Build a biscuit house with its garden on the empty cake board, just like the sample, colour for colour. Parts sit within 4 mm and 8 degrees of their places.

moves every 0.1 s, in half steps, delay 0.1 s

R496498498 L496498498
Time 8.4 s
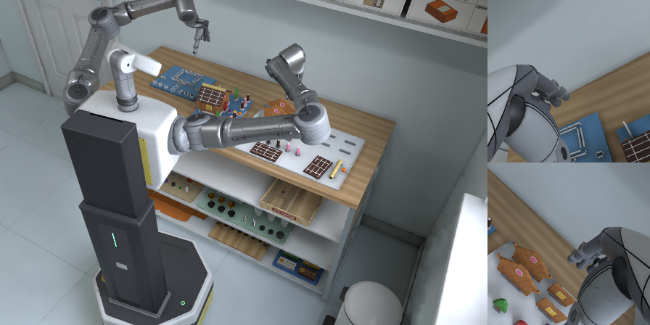C544 R556746622500600500531500595104t509490633i525612635m507613635r489613631e560703509 L461739693500600500469500405104t509510633i525388635m507387635r489387631e367701658

Li499500500m500502500
Li497500500m499521498r499511501
R499496499 L499498499i494500500m498547484r499545493
Li493500500m500557458r500563468
Lm501540455r501552444
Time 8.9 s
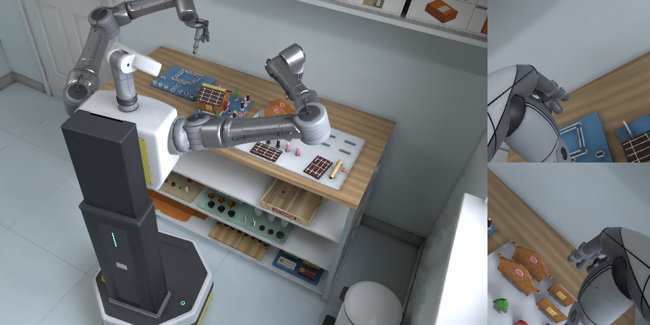C544 R556746622500600500531500595104t509490633i525612635m507613635r489613631e560703509 L461739693500600500469500405093t509510633i521388635m505413631r488406632e367701658

Lm502516469r502522451
R496498498
Lm500501493r500499492
Lm500500495r500500498
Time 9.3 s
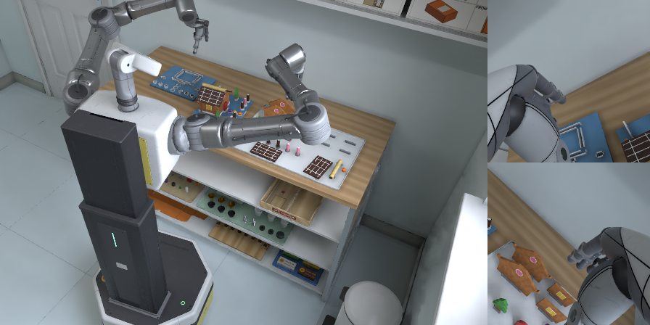C544 R556746622500600500531500595104t509490633i525612635m507613635r489613631e560703509 L461739693500600500469500405073t509510633i517389635m507453585r489457573e367701658

R499494499 L497496497
R499486499e503492506 L497488497e503492500
R496476498e503478506 L496476498e503480500
R496468498e503468506 L496466498e504470502
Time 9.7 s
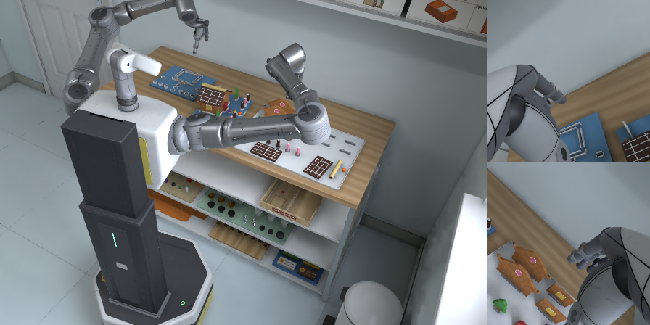C544 R556744622500600500531500595104t509490633i525612635m507613635r489613631e560702509 L461738693500600500469500405073t509510633i517389635m507453581r489456572e367700658

R496458498e503462506 L496458498e504464502
R497450497e503458506 L497450497e506458500
R499440499e501456507 L499442499e506452497
R499446499e501458507 L499448499e506456497
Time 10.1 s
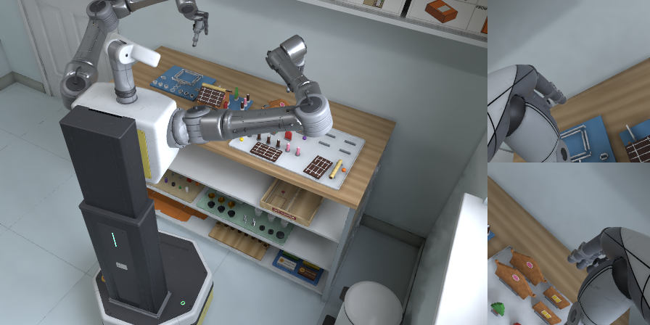C544 R556736622500600500531500595104t509490633i525612635m507613635r489613631e560693509 L461729693500600500469500405073t509510633i517389635m507453581r489457572e367692658

R496458498e503462506 L496458498e504464502
R496458498e503462506 L496458498e504464502
R497458500e503460506 L497458500e504462502
R499456499e503460506 L497458497e504460502
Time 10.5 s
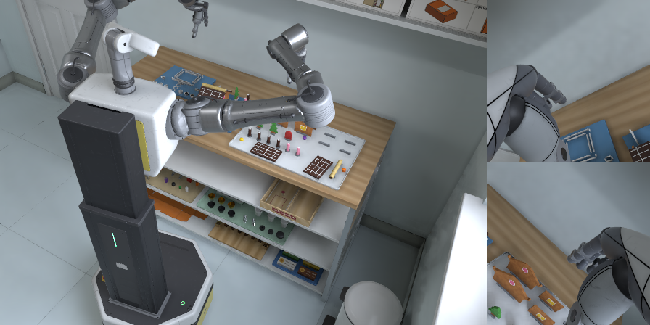C544 R556726622500600500531500595104t509490633i525612635m507613635r489613631e560684509 L461719693500600500469500405073t509510633i517389635m507453581r489457572e367682658

R497456497e501458504 L497456497e503458500
R497454497e501458504 L496454498e504460499
R496456498e503462506 L496458498e504464502
R496458498e503462506 L496458498e504462502
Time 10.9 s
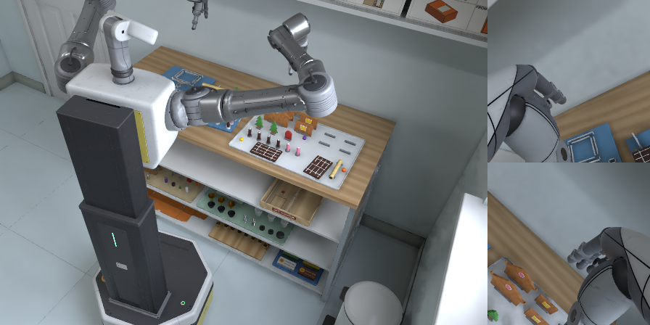C544 R556716622500600500531500595104t509490633i525612635m507613635r489613631e560675509 L461710693500600500469500405073t509510633i517389635m507453581r489457572e367672658

R497458497e503460506 L499458499e504460502
R499454499e503458506 L497456497e506460500
R497454497e501458507 L497454497e506460500
R496454498e501460507 L496454498e504460499
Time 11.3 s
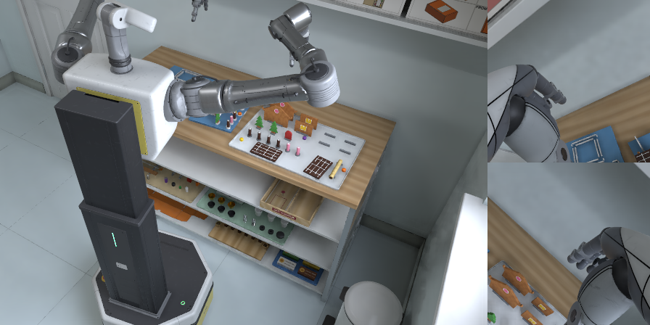C544 R556707622500600500531500595104t509490633i525612635m507613635r489613631e560666509 L461701693500600500469500405073t509510633i517389635m507453581r489457572e367663658

R496460498e501464507 L496460498e504464502
R497460500e504464507 L496462498e504466502
R497460500e503460506 L497460497e504464502
R496462498e503460506 L497464497e504464502
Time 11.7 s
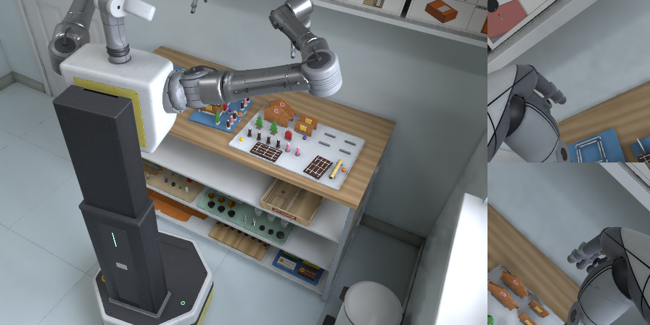C544 R556698622500600500531500595104t509490633i525612635m507613635r489613631e560657509 L461692693500600500469500405073t509510633i517389635m507453581r489457572e367655658

R496470496e501466504 L496472498e503470503
R497484497e503480506 L496482498e504484502
hold
hold
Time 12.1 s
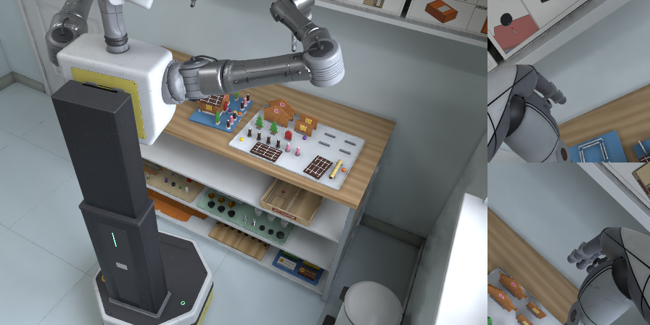C544 R556693622500600500531500595104t509490633i525612635m507613635r489613631e560649509 L461686692500600500469500405073t509510633i517389635m507453581r489457572e367648658

hold
hold
hold
B500500497
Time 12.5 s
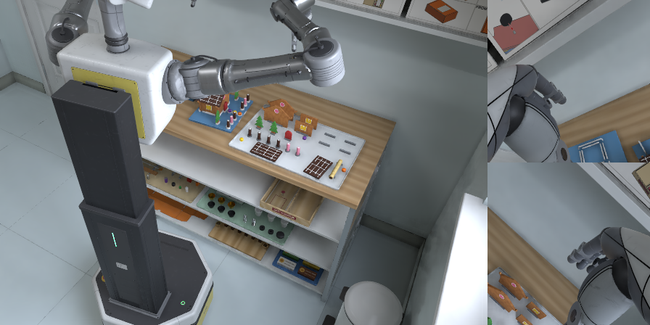C544 R556693622500600500531500595104t509490633i525612635m507613635r489613631e560650509 L461686693500600500469500405073t509510633i517389635m507453581r489457572e367648658

B500498487
B499495472
R502498496 B498493457
B498492445
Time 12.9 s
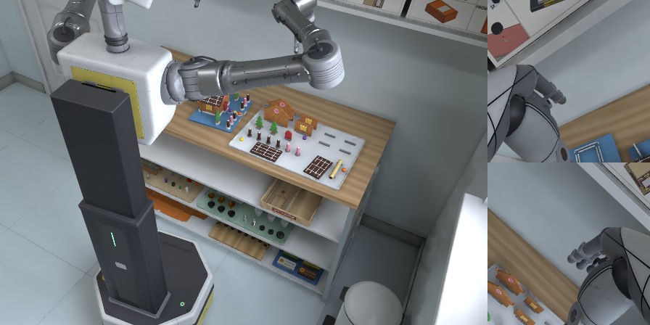C544 R560692616500600500535500594104t509490633i525612635m507613635r489613631e560650502 L468686690500600500465500406073t509510633i517389635m507453581r489457572e373648659

B498490436
B498489431
B497489432
B497490437
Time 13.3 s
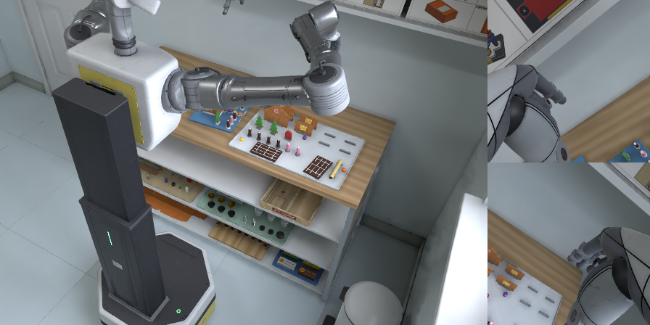C544 R578693583500600500552500586104t509490633i525612635m507613635r489613631e556649472 L502686673500600500448500414073t509510633i517389635m507453581r489457572e402648661

B498492446
B499494459
B499496475
B500498488
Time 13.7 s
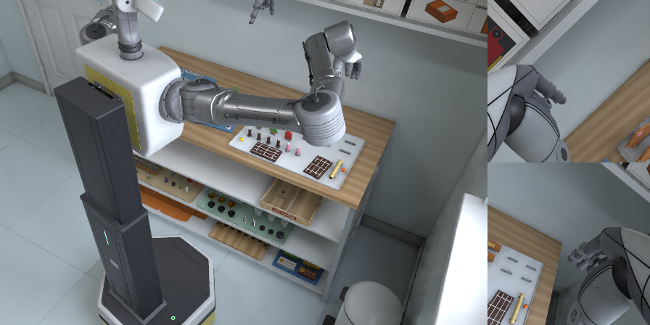C544 R588693552500600500565500576104t509490633i525612635m507613635r489613631e548650447 L527686654499600500435500424073t509510633i517389635m507453581r489457572e426648658

B501498487
B501496474
B501494459
B502491446
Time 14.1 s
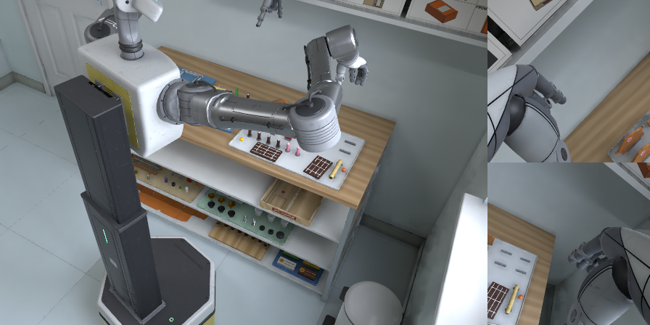C544 R590692544500600500569500572104t509490633i525612635m507613635r489613631e545650439 L535686648500600500431500428073t509510633i517389635m507453581r489457572e435648657

B502489437
B502489432
B502490432
B502490438
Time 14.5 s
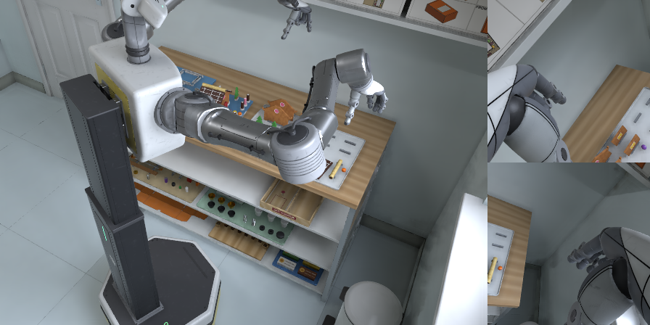C544 R596693507500600500581500558104t509490633i525612635m507613635r489613631e531650414 L561686620500600500419500442073t509510633i517389635m507453581r489457572e464648648

B501492448
B501494460
B501496476
B501498489
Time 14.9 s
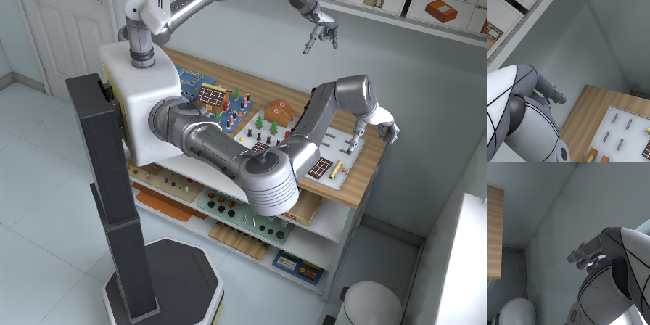C544 R594693477500600500589500545104t509490633i525612635m507613635r489613631e515650395 L577686594500600500411500455073t509510633i517389635m507453581r489457572e486648638

B501498487
B502497473
B504495457
B505493445
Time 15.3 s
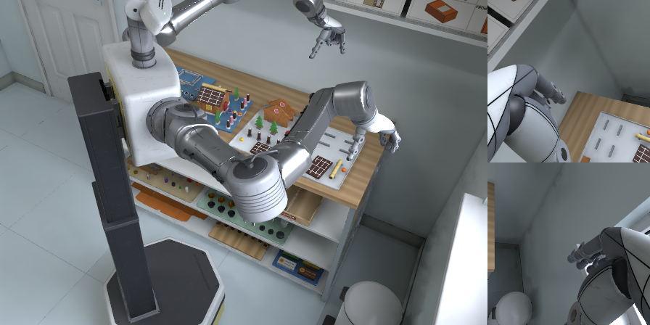C544 R592692468500600500592500540104t509490633i525612635m507613635r489613631e510650389 L582686586500600500408500460073t509510633i517389635m507453581r489457572e494648633

B506491437
B506491432
B506491432
B505492436
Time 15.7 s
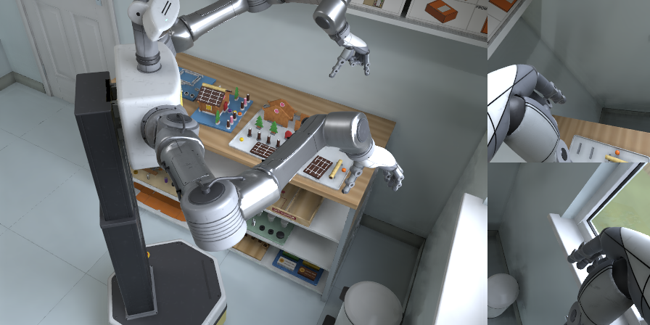C544 R584693434500600500598500522104t509490633i525612635m507613635r489613631e488650373 L597686551500600500402500478073t509510633i517389635m507453581r489457572e518648615

B504493445
B504494457
B503496472
B501499488
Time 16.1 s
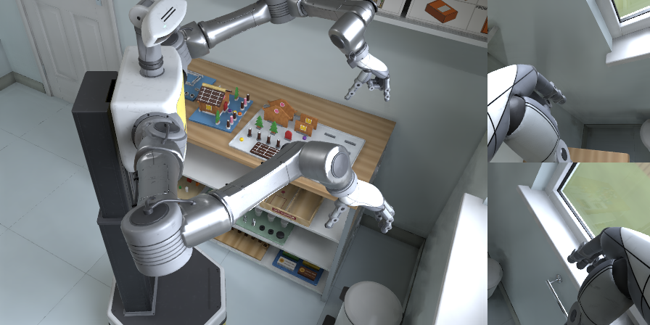C544 R571693406500600500600500506104t509490633i525612635m507613635r489613631e467650362 L603686520500600500400500495073t509510633i517389635m507453581r489457572e536648596

hold
hold
hold
hold
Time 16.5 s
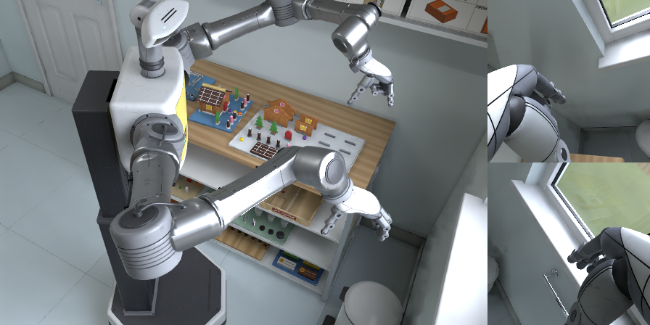C544 R569693404500600500600500503104t509490633i525612635m507613635r489613631e464650361 L603686517500600500400500497073t509510633i517389635m507453581r489457572e538648594

hold
hold
hold
hold
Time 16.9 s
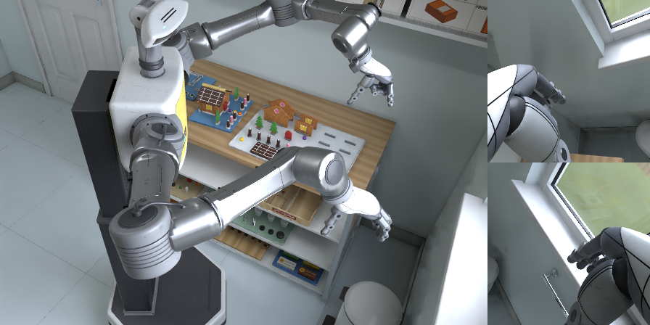C544 R569693403500600500600500503104t509490633i525612635m507613635r489613631e464650361 L603686516500600500400500497073t509510633i517389635m507453581r489457572e538648593

hold
hold
L496500498497500500500
L493506490491500503500
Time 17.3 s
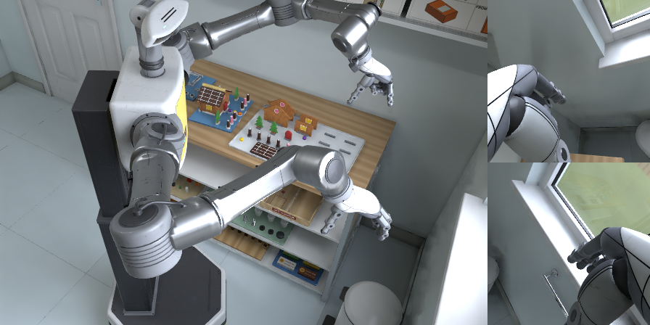C544 R569693404500600500600500503104t509490633i525612635m507613635r489613631e464650361 L603686517500600500400500497073t509510633i517389635m507453581r489457572e538648594

L488514481483500505500
L481522474474500508500
L476524465466500510500
L469524455457498516500e506550519
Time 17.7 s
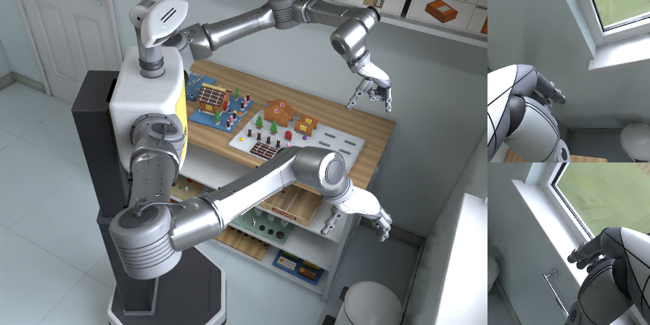C544 R569693403500600500600500503104t509490633i525612635m507613635r489613631e464650361 L601689512496599488400496497073t509510633i517389635m507453581r489457572e539652595

L461522449446496521500e506558521
L454514445437494526500e502566531
L451502447431490532500e500580533
L448488453424486539500e496592537
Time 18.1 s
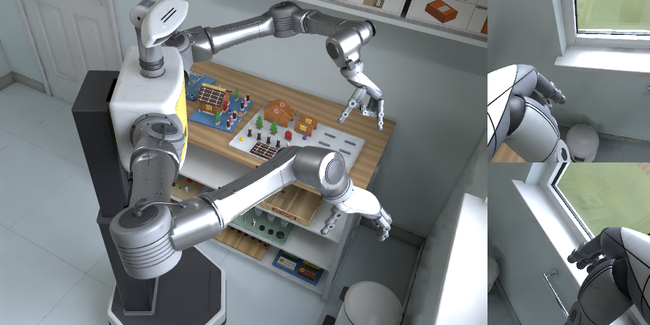C544 R569693403500600500600500503104t509490633i525612635m507613635r489613631e464650361 L593693499483586452402480498073t509510633i517389635m507453581r489457572e540664601

L449470463415482547500e489600541
L454452480409478555500e480600546
L460436502406476563500e473610544
L474422530403474572500e463616545
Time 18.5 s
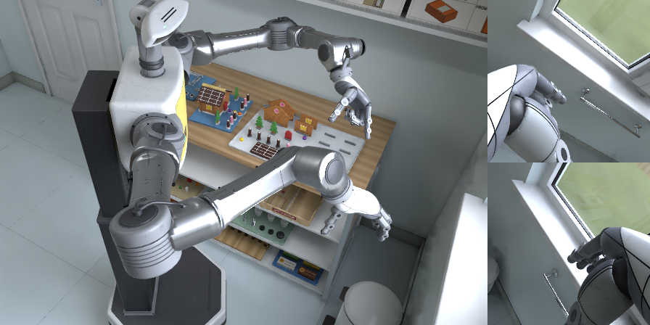C544 R569693403500600500600500503104t509490633i525612635m507613635r489613631e464650361 L582686488472536411414450507073t509510633i517389635m507453580r489457571e538682610

L489416562400474577500e453616547
L505418594395474584500e442620546
L521430628394476589500e429622544
L532448660392476593500
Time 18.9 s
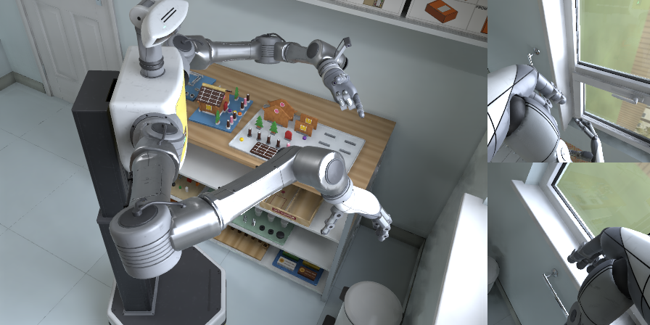C544 R569693403500600500600500503104t509490633i525612635m507613635r489613631e464650361 L581665499495456410447425540073t509510633i517389635m507453580r489457571e528704621

L538474684389478593500
L537504704388478591500
L531536715388480588500
L518564719387480584500
